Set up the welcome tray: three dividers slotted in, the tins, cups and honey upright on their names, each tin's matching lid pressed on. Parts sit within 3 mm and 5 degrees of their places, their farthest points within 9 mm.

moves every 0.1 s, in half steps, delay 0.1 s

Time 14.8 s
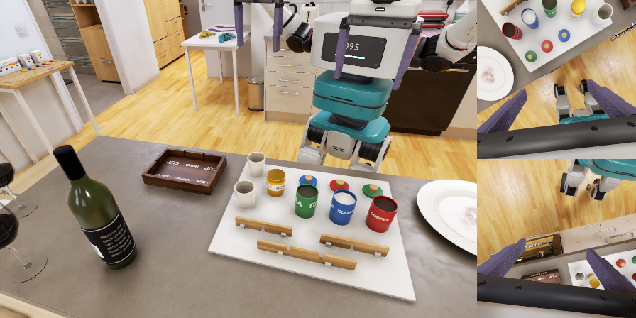C537 R513553467500600500577500437128e508506540 L575561404500600500423500564128e649506404

hold
B501500503
B503500511
B505500522
B507500533
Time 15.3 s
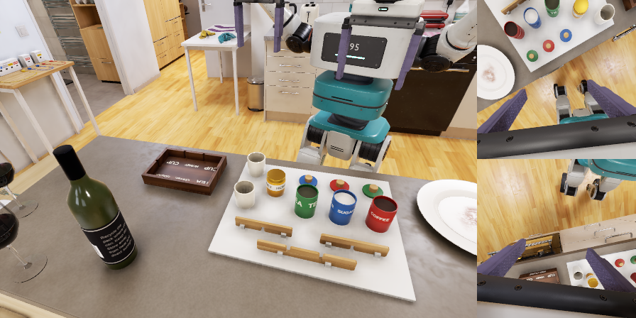C537 R513553465500600500579500438128e507506538 L576561402500600500421500562128e650506404

R501500498 L501500498 B510500543
R501500498 B512501552
B514501560
L502502500 B516501566
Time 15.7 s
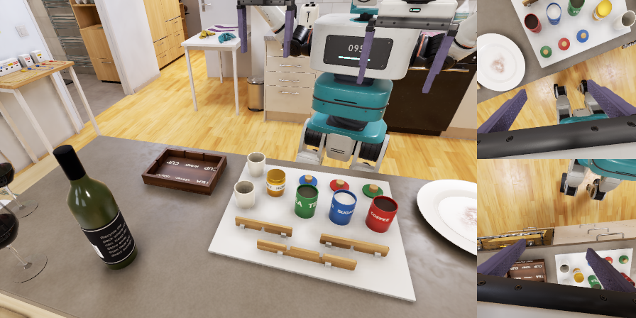C537 R517553446500600500587500450128e502506520 L589561394500600500413500550128e660507406

L502500500 B517501571
L502500500 B517501575
B518501577
R502500500 B518501577
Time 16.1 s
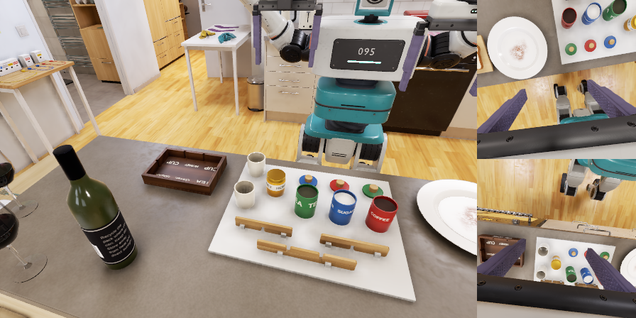C537 R529553420500600500596500471128e497506489 L611561384500600500405500530128e677507411

B517502575
B517502572
B516501568
B514500562
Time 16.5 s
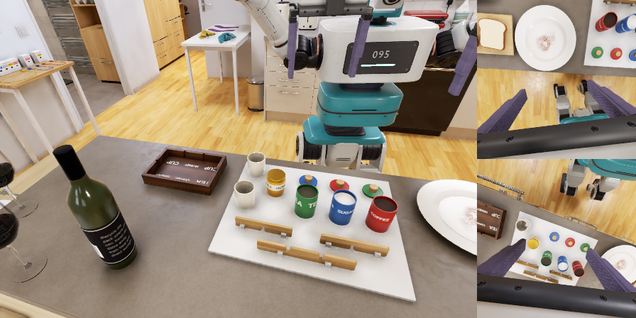C537 R547553395500600500600500493128e500506455 L635561380500600500400500507128e693507421

B512501555
B511501546
L500500500 B509500537
R498500500 L498500499 B506500526
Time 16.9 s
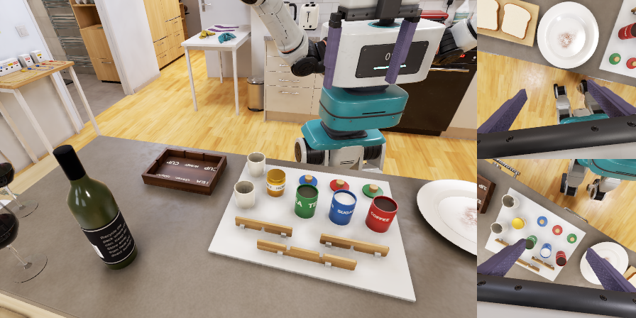C537 R563553381500600500600500509128e508506431 L652561380500600500400500491128e703507431

B503500515
R497498503 L496498501
hold
hold
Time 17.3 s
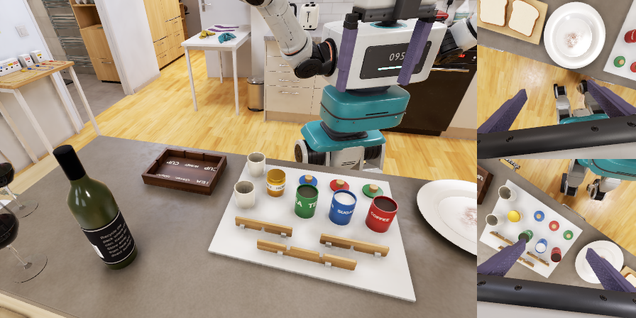C537 R566553379500600500599500513128e510506425 L655561380500600500401500487128e705507434

hold
hold
R494506493500508500460
R488512484500516500460
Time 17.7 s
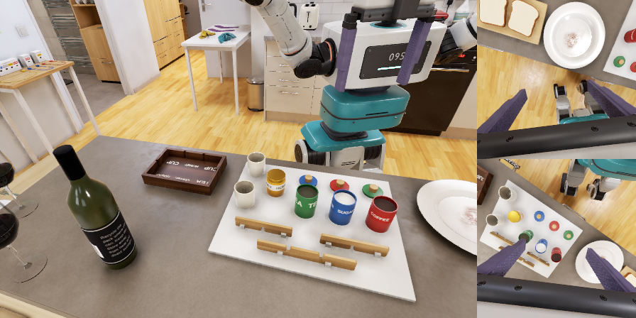C537 R566554378500600500599500511128e510506425 L655561380500600500401500487128e705507434

R482518476500526500460
R478522470500532500500
R475526467500536500460e488520482
R475526467500536500460
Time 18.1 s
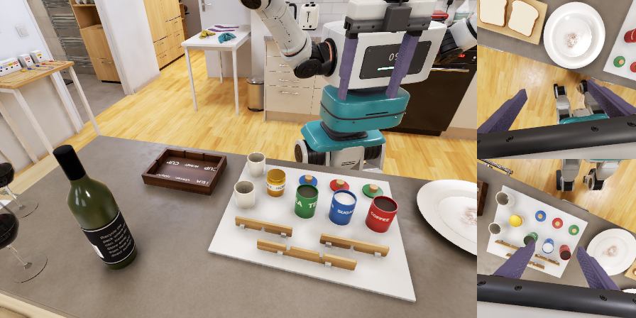C537 R562558373500600500600500491088e509508424 L655561380500600500401500487128e705507434

R475526465500536500460
R475526467498538500460
R475526467498538500460
R475526467500536500461e494520485
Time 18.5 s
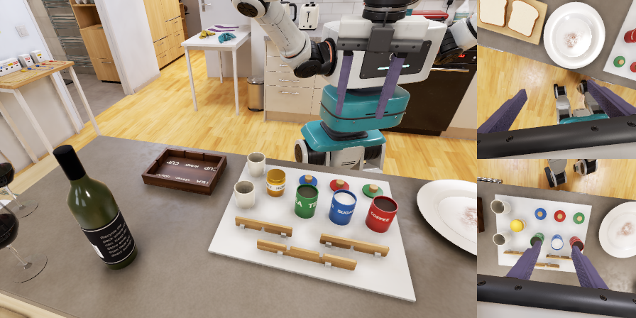C537 R556564366500600500593500463054e507511420 L655561380500600500401500487128e705506434

R475526465500536500500e494522483
R475526465500536500500
R475526467500536500500
R475526467498536500500
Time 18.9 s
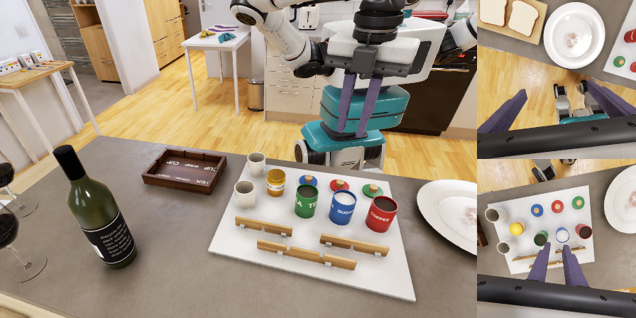C537 R550570357500600501577500436026e506515417 L655561380500600500401500487128e705507434

R475526465498538500500e496518484
R474526467500538500500e496522483
R476526469500536500500
R478524468500536500500
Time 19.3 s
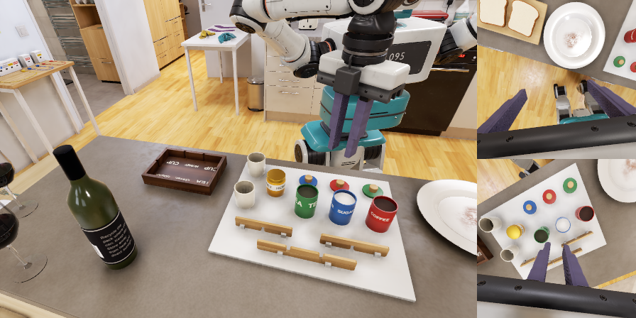C537 R545575351500600500558500419026e506518414 L655561380500600500401500487128e705507434

R478522470498536500500e500518484
R479522472498536500500e498520484
R482522476500536500500e501514487
R484520475500536500500e503510489
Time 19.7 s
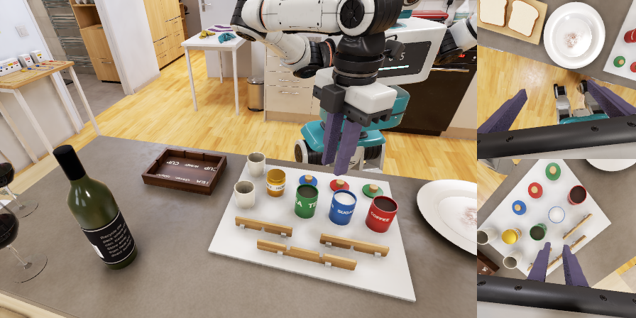C537 R540580344500600500533500406026e506522411 L655561380500600500401500487128e705507434

R484520477500536500500e501518485
R485518479498536500500e499518486
R483518481499538502500
R486518483500538500500
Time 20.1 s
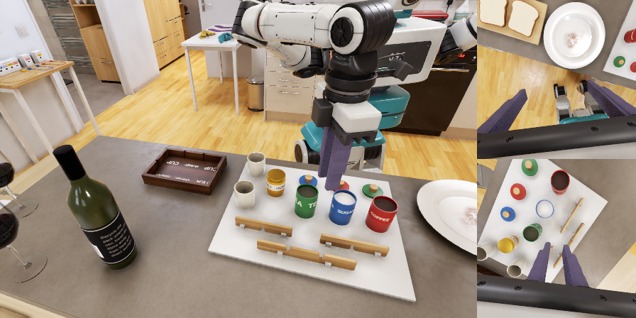C537 R537585339500600500506500400026e506526408 L655561380500600500401500487128e705507434

R488518482500536500500
R487520481500534500500
R481526474498530500500e503520485
R478536468498524500500e502530481
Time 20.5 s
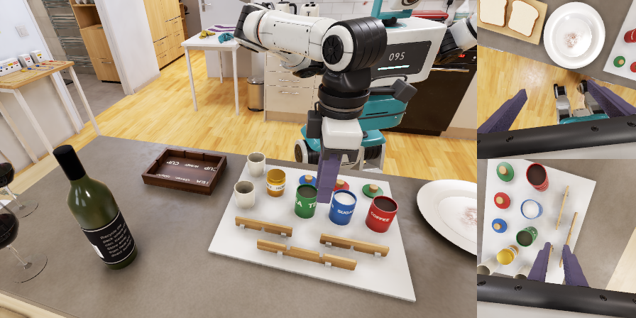C537 R533589335500600500478500402026e507527406 L655561380500600500401500487128e705506434

R470558462500514500500
R469572458
R478564470
R491546488
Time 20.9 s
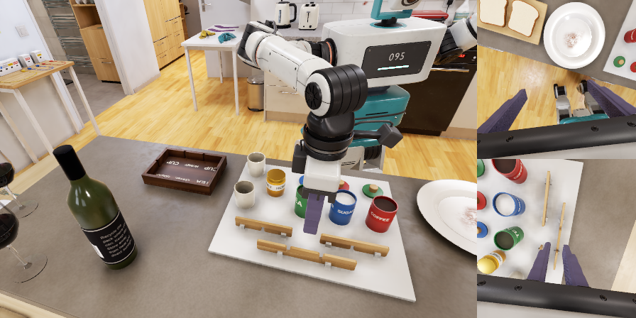C537 R527602327500600501470501405026e509535400 L655561380500600500401500487128e705507434

R497522497
R500508500
R500500500
hold
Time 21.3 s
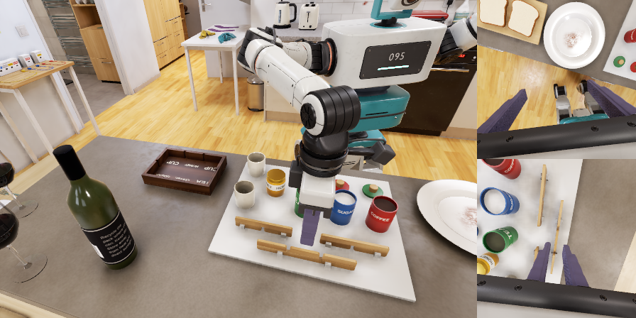C537 R527607326500600500470500405026e509538399 L655561380500600500401500487128e705507434

hold
hold
R500516500
R502534501
R502552501
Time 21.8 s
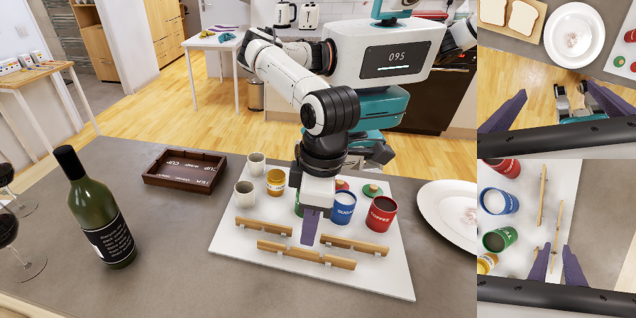C537 R527608326500600500470500405026e508538399 L655561380500600500401500487128e705507434

R500558500
R500550500e491528498
R500538500
R500526500
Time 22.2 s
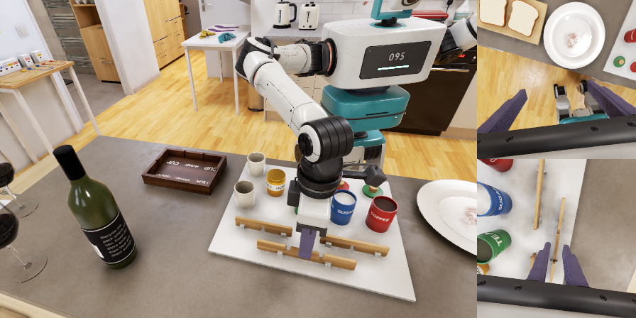C537 R527619326500600500470500405026e507543398 L655561380500600500401500487128e705507434

R500516500500500500474
R500510500
hold
R500502500
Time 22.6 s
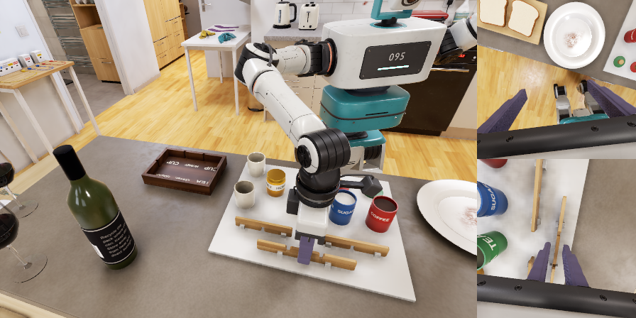C537 R527623326500600500470500405026e507546398 L655561380500600500401500487128e705507434

hold
hold
R500500500
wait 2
R499478502
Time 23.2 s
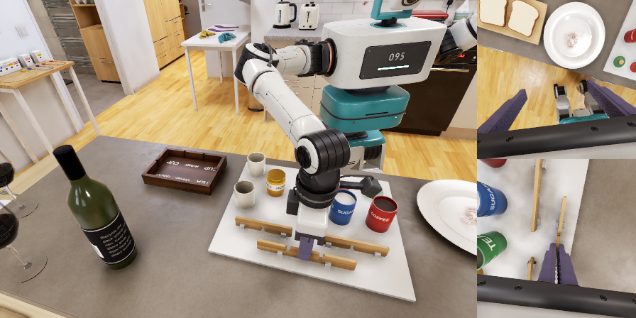C537 R527624326500600500470500405005e507546398 L655561380500600500401500487128e705507434

R495454505
R482432519
R468424537
R449434554496500501500
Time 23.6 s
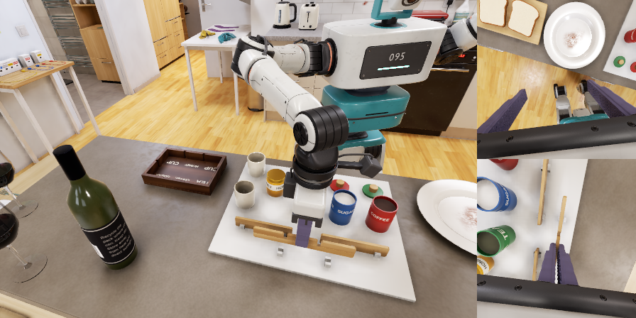C537 R523610331500600500470500405005e502541403 L655561380500600500401500487128e705507434

R438452567492500502500
R429472573490500502500
R428486575491500504500
R428496577491500504500
